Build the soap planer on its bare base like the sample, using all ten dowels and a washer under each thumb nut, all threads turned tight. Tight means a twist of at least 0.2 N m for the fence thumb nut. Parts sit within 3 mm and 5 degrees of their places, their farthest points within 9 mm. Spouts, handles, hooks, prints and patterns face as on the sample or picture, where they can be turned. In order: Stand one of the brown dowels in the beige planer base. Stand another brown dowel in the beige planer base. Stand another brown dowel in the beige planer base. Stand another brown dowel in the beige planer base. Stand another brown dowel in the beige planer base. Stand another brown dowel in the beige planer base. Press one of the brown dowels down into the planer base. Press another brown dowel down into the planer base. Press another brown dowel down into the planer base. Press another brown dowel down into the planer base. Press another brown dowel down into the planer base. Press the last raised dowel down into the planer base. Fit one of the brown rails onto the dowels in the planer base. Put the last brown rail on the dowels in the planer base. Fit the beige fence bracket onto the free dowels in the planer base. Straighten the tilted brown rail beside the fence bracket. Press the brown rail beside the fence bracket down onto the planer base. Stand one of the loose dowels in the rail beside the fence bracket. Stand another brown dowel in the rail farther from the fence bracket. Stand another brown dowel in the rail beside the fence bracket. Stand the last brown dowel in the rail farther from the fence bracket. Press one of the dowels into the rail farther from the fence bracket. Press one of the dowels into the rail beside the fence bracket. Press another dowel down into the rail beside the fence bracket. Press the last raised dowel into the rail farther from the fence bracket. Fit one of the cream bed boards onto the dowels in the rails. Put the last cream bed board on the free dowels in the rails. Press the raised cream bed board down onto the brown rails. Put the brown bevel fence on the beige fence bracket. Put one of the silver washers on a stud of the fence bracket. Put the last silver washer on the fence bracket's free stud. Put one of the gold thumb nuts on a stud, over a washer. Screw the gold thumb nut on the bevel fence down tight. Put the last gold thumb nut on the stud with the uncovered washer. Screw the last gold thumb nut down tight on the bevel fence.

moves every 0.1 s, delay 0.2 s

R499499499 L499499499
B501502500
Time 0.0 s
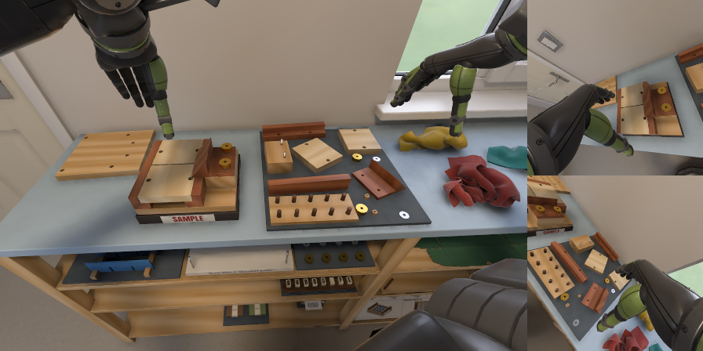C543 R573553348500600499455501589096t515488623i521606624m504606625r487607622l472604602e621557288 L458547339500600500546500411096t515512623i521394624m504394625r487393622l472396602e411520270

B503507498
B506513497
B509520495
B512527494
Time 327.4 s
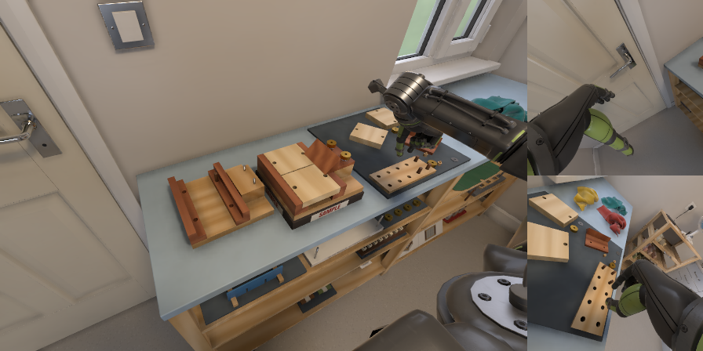C543 R604602383506600500595494531009t515529624i515564625m506543574r490540566l479540559e611558306 L376547294501600500545500411096t515512623i521394624m504394625r487393622l472396602e372539209

R530515502500511500500
R519514501500507499500
R509511500
R502507499501501500500
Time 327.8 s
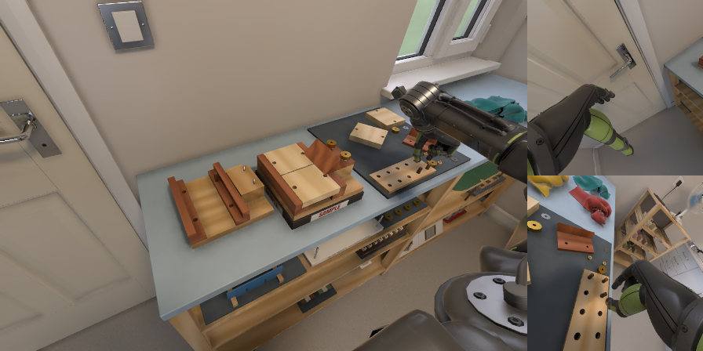C543 R618610384507600499599493514009t515529624i515564625m506543574r490540566l479540559e610560307 L376547294501600500545500411096t515512623i521394624m504394625r487393622l472396602e372539209

hold
hold
hold
R500499499
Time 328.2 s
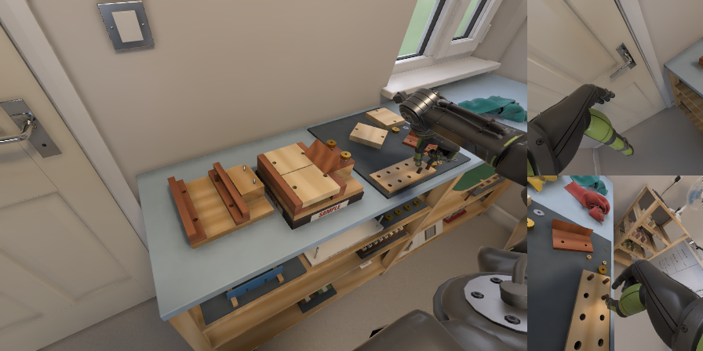C543 R618612384507600500599493513009t515529624i515564625m506543574r490540566l479540559e610560306 L376547294501600500545500411096t515512623i521394624m504394625r487393622l472396602e372539209

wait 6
R499500499
R499503499
R499506499
R499507499
R499508499
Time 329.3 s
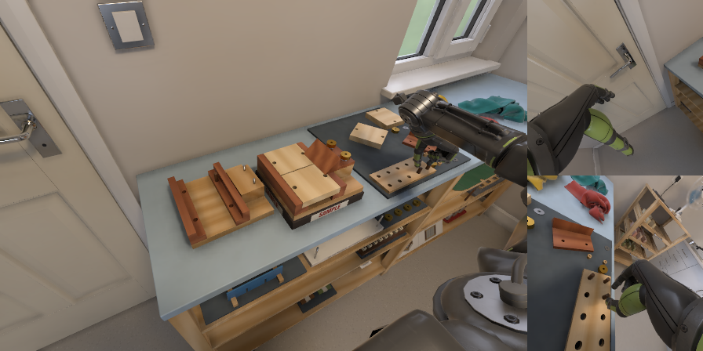C543 R618614384507600500599493513009t515529624i515564625m506543574r490540566l479540559e610560307 L376547294501600500545500411096t515512623i521394624m504394625r487393622l472396602e372539209

R500507499
R500505499
R499502499
R499500499
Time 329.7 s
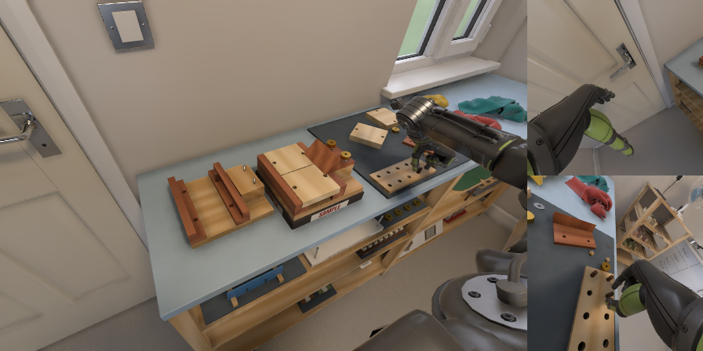C543 R618617384507600500599493513009t515529624i515564625m506543574r490540566l479540559e610561307 L376547294501600500545500411096t515512623i521394624m504394625r487393622l472396602e372539209

hold
R500499499
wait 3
R499498499
hold
R499498499
R499498499
hold
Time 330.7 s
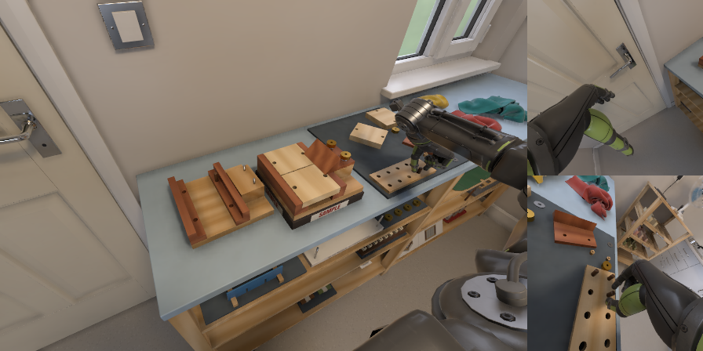C543 R618618384507600500599493513009t515529624i515564625m506543574r490540566l479540559e610561307 L376547294501600500545500411096t515512623i521394624m504394625r487393622l472396602e372539209

hold
Rt500505500i501497500
hold
Ri500497500
Rt500503500i500497500
Rt499500500i499500500
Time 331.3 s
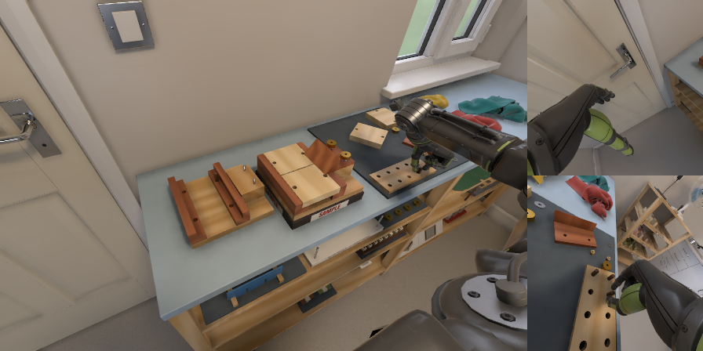C543 R618618384507600500599493513004t515534624i516561625m506543574r490540566l479540559e610561307 L376547294501600500545500411096t515512623i521394624m504394625r487393622l472396602e372539209

Rt500503499i500497499m500500499r500500499l500500499
Rt500501500i500498500m500500501r500500501l500500501
Rt500503499i500497499m500500499r500500499l500499500
Rm500500498r500501498l500500498
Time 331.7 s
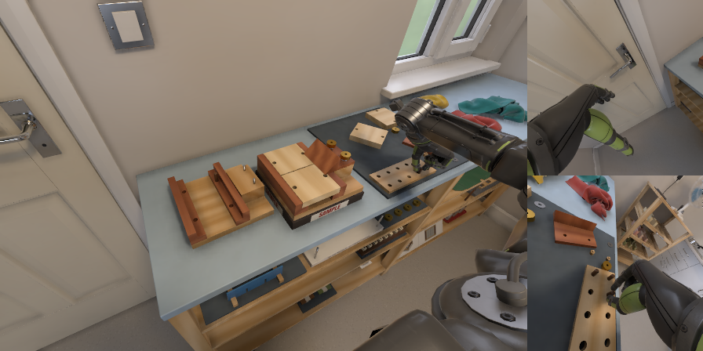C543 R618618384507600500599493513001t515535624i516559625m506543574r490540565l479539559e610561307 L376547294501600500545500411096t515512623i521394624m504394625r487393622l472396602e372539209

Rt500503499m500500497r500500497
Ri500498500m500500497r500500497
Rm500500497r500500497l500501498
hold
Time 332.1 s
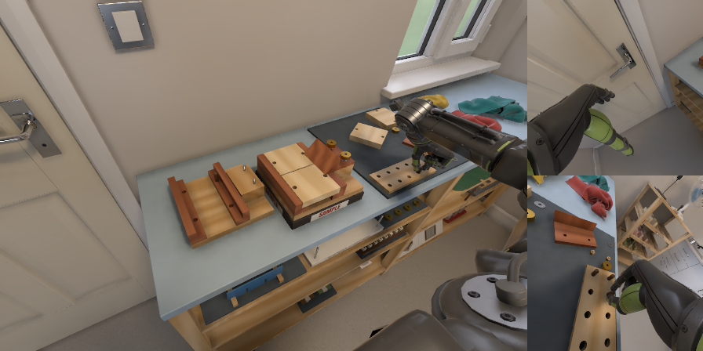C543 R618618384507600500599493513000t515536624i516558625m506543571r490540563l479539557e610561307 L376547294501600500545500411096t515512623i521394624m504394625r487393622l472396602e372539209

Rm500500498r500501499
hold
R500496499
R500492498
R498486498
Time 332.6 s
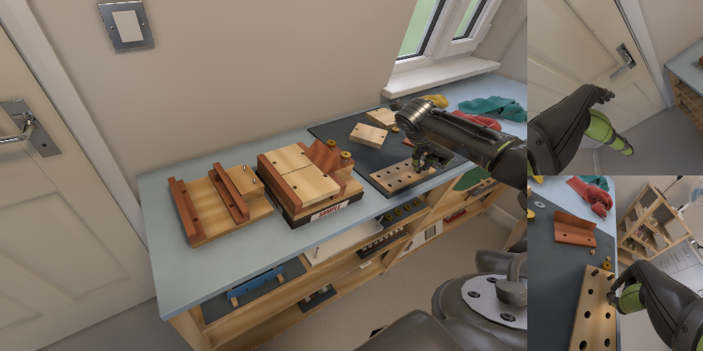C543 R618618384507600500599493513000t515536624i516558625m506544568r490541561l478540555e610561307 L376547294501600500545500411096t515512623i521394624m504394625r487393622l472396602e372539209

R495480498500499500500
R485476497500495500500
R472476495500490500500
R460476493500487500500
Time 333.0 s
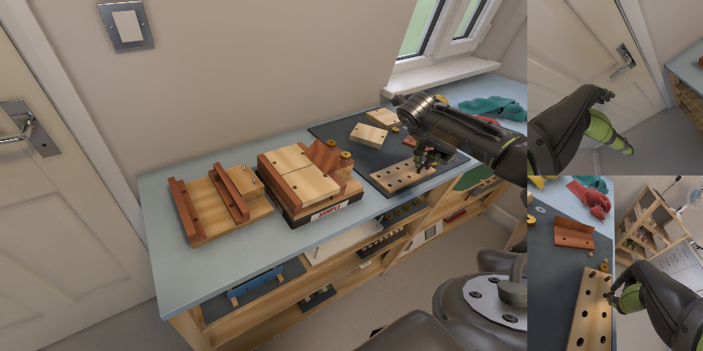C543 R616611384507600500599493514000t515536624i516558625m506544568r490541561l478540555e611559306 L376547294501600500545500411096t515512623i521394624m504394625r487393622l472396602e372539209

R454475492500485500500
R451475492500484500500
R451475492499484500500e495497508
R450475492499484500500e493500509
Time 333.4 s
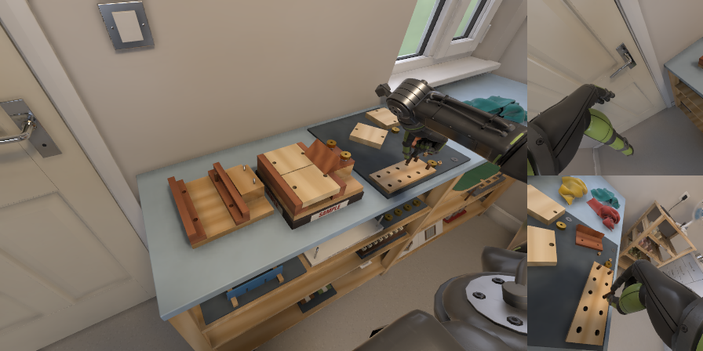C543 R599601381507600502594493534000t515536624i516558625m506544568r490541561l478540555e611558306 L376547294501600500545500411096t515512623i521394624m504394625r487393622l472396602e372539209

R451475492500484501500e490502512
R451476491500484501500e488503514
R451476492500484500500
R450478492500484500500e482500519
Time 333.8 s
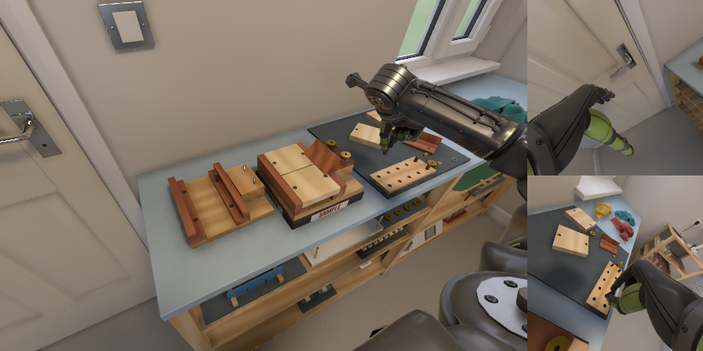C543 R578591378506600503583493556000t515536624i516558625m506544568r490541561l478540555e607559311 L376547294501600500545500411096t515512623i521394624m504394625r487393622l472396602e372539209

R449481492500483500500e483492518
R448485491500483500500e480491519
R447490491500482501500e477495519
R446495491499482501500e475498519
